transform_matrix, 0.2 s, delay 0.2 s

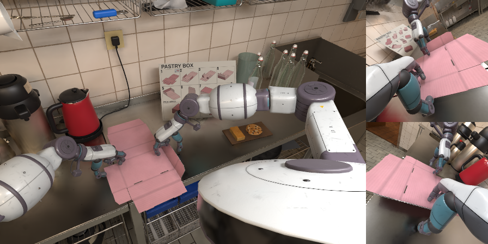R 729 -97 925, -2 -7 -100, 24 97 -7, 49, tips 21 11 153, 22 105 154, 8 54 93. L 746 156 914, 3 -14 -99, -26 96 -14, 36, tips 23 -19 141, 23 -97 142, 8 -54 93. Base. Camera 75 191 1700, 67 -37 -64, -46 -89 3
right matrix: -0.970 0.242 -0.015 0.729 0.243 0.967 -0.073 -0.097 -0.003 -0.075 -0.997 0.925; gripper: 0.049; thumb: 0.021 0.011 0.153; index: 0.022 0.105 0.154; middle: 0.008 0.054 0.093
left matrix: -0.966 -0.257 0.030 0.746 -0.259 0.956 -0.141 0.156 0.007 -0.144 -0.990 0.914; gripper: 0.036; thumb: 0.023 -0.019 0.141; index: 0.023 -0.097 0.142; middle: 0.008 -0.054 0.093
base: 0.000 0.000 0.000

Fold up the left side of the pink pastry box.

right matrix: -0.971 0.238 -0.028 0.727 0.239 0.965 -0.104 -0.099 0.002 -0.108 -0.994 0.915; gripper: 0.050; thumb: 0.022 0.010 0.153; index: 0.023 0.107 0.155
left matrix: -0.966 -0.257 0.029 0.747 -0.259 0.956 -0.142 0.147 0.009 -0.144 -0.990 0.911
